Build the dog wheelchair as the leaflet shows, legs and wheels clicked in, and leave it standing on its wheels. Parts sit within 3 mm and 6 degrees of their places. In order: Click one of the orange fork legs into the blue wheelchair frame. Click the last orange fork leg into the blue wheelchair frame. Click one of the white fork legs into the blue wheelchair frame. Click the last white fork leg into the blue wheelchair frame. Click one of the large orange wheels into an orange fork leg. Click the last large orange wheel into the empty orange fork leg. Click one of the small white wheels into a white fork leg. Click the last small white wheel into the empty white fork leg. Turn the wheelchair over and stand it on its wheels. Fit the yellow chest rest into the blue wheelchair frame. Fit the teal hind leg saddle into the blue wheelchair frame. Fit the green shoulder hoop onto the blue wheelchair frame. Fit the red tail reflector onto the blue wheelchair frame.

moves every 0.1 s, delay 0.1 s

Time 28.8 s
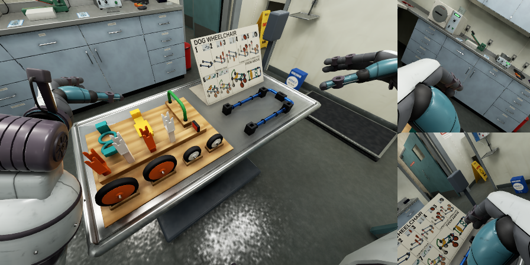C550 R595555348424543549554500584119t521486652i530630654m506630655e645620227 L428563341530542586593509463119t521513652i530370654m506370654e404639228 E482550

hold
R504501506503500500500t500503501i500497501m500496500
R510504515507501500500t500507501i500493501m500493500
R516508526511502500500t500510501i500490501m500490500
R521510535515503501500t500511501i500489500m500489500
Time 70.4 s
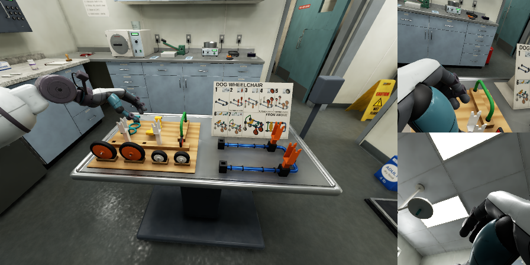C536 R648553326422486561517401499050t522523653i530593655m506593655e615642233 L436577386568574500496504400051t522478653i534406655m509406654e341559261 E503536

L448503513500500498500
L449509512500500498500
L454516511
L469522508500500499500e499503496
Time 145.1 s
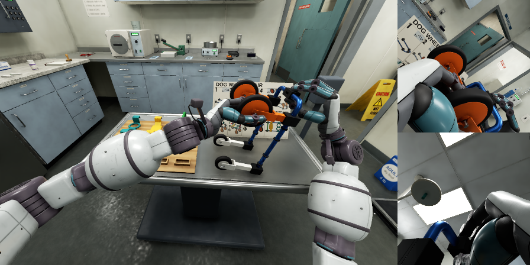C536 R584550370423481561523403499019t522538652i530578655m505578654e585648254 L547559354600503494494501400053t522479653i534405654m509405654e389598299 E503536

L451497502501500500500t500497500i500502500m500503500e453475477
L447496501501499501500t500494500i500505500m500505500e452472473
R503500501500501498500 L448500499500497503500e454473470
R514496500499501494500 L452508493500494508500i500505500m501505500e458476468
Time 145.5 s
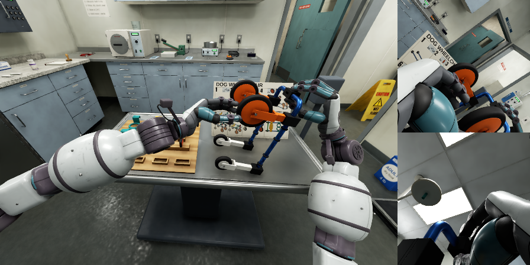C536 R584550370423481561523403499019t522538652i530578655m505578654e585648254 L528558355600503495494502400051t522477653i534406654m509406654e371590289 E503536

R527490498499501490500 L456514490500491513500t500494500m500503500e463474469
R539484496500501487500 L458516495500491515500t500501500i500499500m501500500e466468472
R547480494500501485500 L458515503500493517500t500498500i500501500m500501500
R550480494499500487500 L458515512500495518500t500501500
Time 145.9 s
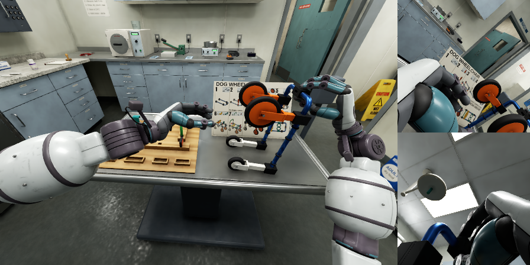C536 R593547369422492563510401500020t521537653i530576654m505577654e599642254 L507564352598519506506502400041t522472653i534411654m509410654e354578275 E503536

R549481495499500488500 L459514518501496518500i500501500m500501500
R547482495499501486500e549465501 L460514524501498519500
R539481495499501484500e547463499 L461514528500499519500
R517483497499501483500e539466499 L463512530500499519500
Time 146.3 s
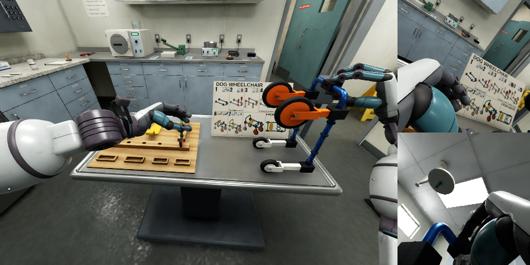C536 R614540367423508563490400502020t521537653i530576654m505577654e621628256 L489572360589544513512506401041t522473653i534411654m509411654e345563268 E503536

R492486500499501482500 L464513531501500519500
R467492502499500482500 L464514533501501519500
R452495504499500484500 L464515534501501519500e503486508
R446498504499500484500t501539483i499476490m501489495 L466516535501501519500e505488511
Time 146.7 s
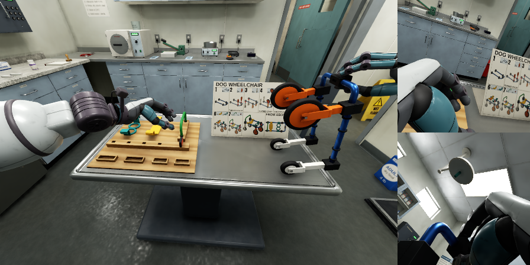C536 R613535367428528563466406504019t522537653i530576654m505576653e634616256 L472578374574566513509509401041t522473653i534411654m509411654e344555269 E503536

R446502504499500484500 L468517534502501519500e507491513
R447506505499500484500 L470518534501501519500
R447509505499499484500t501539483i499473489m502487495 L469519534501501519500
R446512505498499484500t502540482i499471488m502485494e507484509 L470521532501502518500
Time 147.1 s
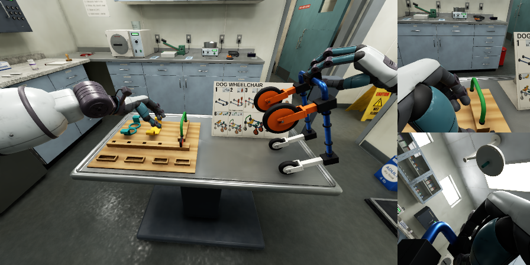C536 R591534369437545563446416505019t522538652i530578654m505578654e637611259 L457586389553584513504513401041t522473653i534411654m509411654e347550274 E503536

R447516505498500483500t502540482i499470488e506483510 L470524531501502518500
R449519504498500483500t505541481e503484512 L471525529501502519500
R450522505498499484500e500486515 L474524525501501518500
R451525505498499484500 L480520520501501514500
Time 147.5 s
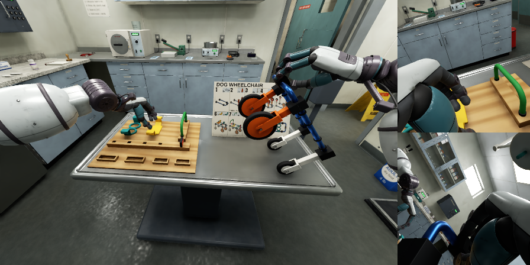C536 R569539371449559562428431506019t522539652i531579654m506579654e640603264 L443597402530595512497514401041t522473653i534411654m509411654e352550281 E503536

R452528505498500483500 L486515514500501510500
R453531504498500483500 L494508507500500506500
R453526503499499484500t504539483i498471489m500485494
R453526502499499484500
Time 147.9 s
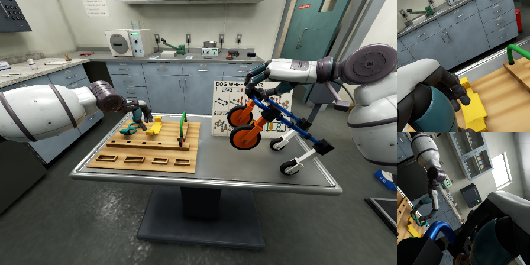C536 R548550373464571560414450508019t522539652i532578655m507579654e637598272 L435603408515598512494513401041t522473653i534411654m509411654e354550284 E503536

R454528502499500484500t504537484i497473489
R455531502499500484500t503536484i495474489m500486494
R457532502499499484500t502535486i496476490m500487495
R460534502499499484500t503534486i499477491m501488495
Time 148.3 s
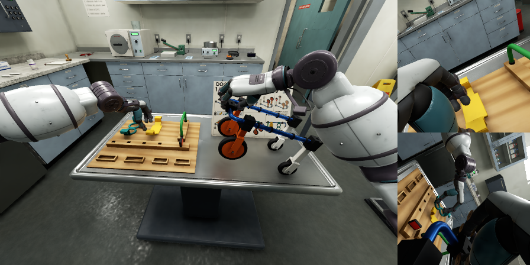C536 R530563374483579559404472509019t522538653i531578655m506578654e630594283 L435603408514598512494513401041t522473653i534411654m509411654e354550284 E503536

R463534502499500485500
R471529501499500488500t503533487
R480520500499500492500t503534486
R490509499500500496500
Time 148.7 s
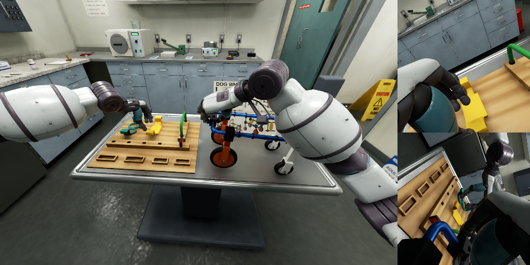C536 R516578375500582557401494509020t523538653i531578655m506578654e620593292 L435603408514598512494513401041t522473653i534411654m509411654e354550284 E503536

L500499499
R500498499500499500500
Rt503535485
hold
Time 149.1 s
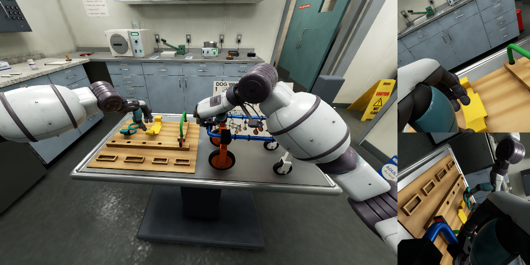C536 R513581375503582557400498508020t523538653i531577655m506578654e617593293 L435603408514598512494513401041t522473653i534411654m509411654e354550284 E503536

hold
Rt503536485i498476490m500488495
R499498498
R498497498
hold
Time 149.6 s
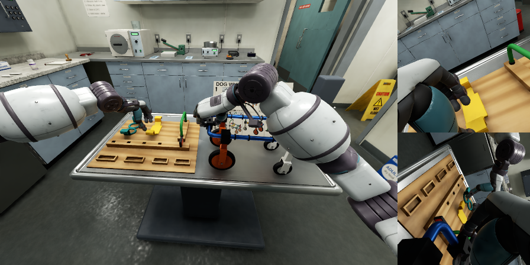C536 R513581375503582557400498508020t522538653i531577655m506578654e618593293 L435603408514598512494513401041t522473653i534411654m509411654e354550284 E503536

hold
R500499499
hold
R500502499t501519494i499487496m500494498 L501504500
R500505500t500499500i500499500m500499500 L502513501
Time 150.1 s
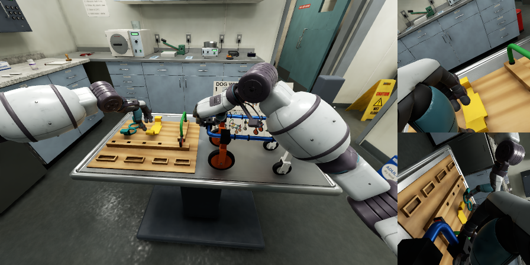C536 R513581375502582557400497508020t522538653i530578655m506578654e617593293 L435603408514598513494513401041t522473653i534411654m509411654e354550284 E503536

R500505500i500501500m500501500 L502520502
L502522502
Rt500501500i500501500m500501500 L502521502t500497500i500503500m500503500e503506503
Rt500500499i500501500m500501500 L503519502t500493500i500506500m500507500e503504503
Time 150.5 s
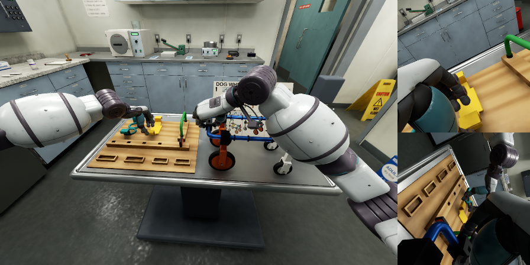C536 R513582375503582557400498508024t522535653i530580655m506580655e618594293 L436612409514598512494513401041t522473653i534411654m509411654e355553285 E503536

Rt500496500i500504500m500505500 L502513502t500490500i500509500m500510500
Rt500492499i500509499m500509499 Lt500499500i500501500m499500500
Rt500489500i500511499m500511499 Lt500496499i500502499m500501499
Rt500493501i500508500m500507500 Lt500501500i500501500m500501500
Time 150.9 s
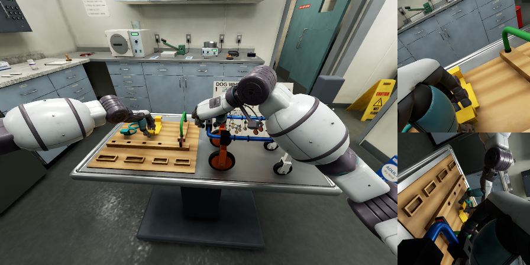C536 R513582375503582557400498508035t522530652i530585654m506586654e618594293 L437616409514598512494513401028t522466653i534417654m509417654e356555286 E503536

Lt500497500i500504500m500504500
Ri499500500 Lt500497501m500504501
Lt500496500i500504500m500504500
Lt499500500i500499500m501500500
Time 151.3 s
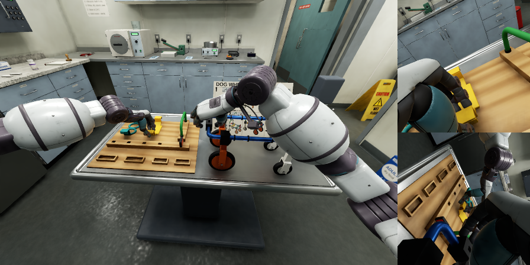C536 R513582375503582557400498508046t522525654i530591654m506591654e618594293 L437616409514598512494513401024t522464654i534420654m509420655e356555286 E503536

Rt499500500 Lt500495499i499501500m500501499
Lt500491497i499503499m500503498
Lt501488497i499506499m499505498
hold
Li500506498m499506498
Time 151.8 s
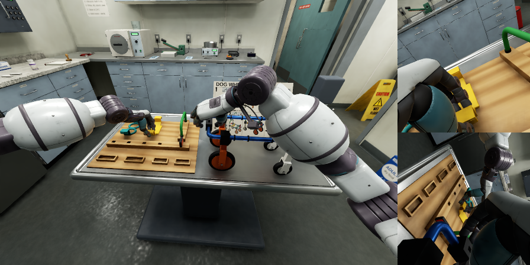C536 R513582375503582557400498508046t521525654i529591654m506591654e618594293 L437616409514598512494513401022t522463653i533420655m509420654e356555286 E503536

R500499499
R500490493 Lt501489497
R501479485 Li499505499
R508470477500500501500
R518467472500500503500
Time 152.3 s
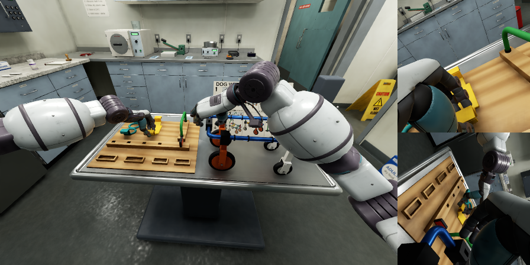C536 R513578372503582557400498508046t521525654i529591654m506591654e618592293 L437616409514598512494513401021t522463653i534421654m509421654e356555286 E503536

R533475473500500505500
R546484475500500506500 L501498500
R552489477500500506500 L503489499
R552490478500500507500 L506478497
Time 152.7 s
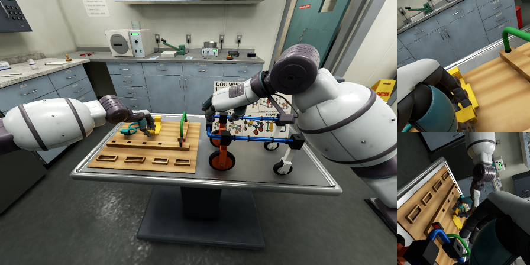C536 R525567360498581558401491508046t521525654i529591654m506591654e630590285 L437616409514598512494513401021t522463653i533420654m509421654e356555286 E503536

R551490478500500507500 L514469494
R551491477499500506500 L523463491e503487505
R552493477499500506500 L530459488500501500500e505483508
R552494478500500507500 L532458487e506483509
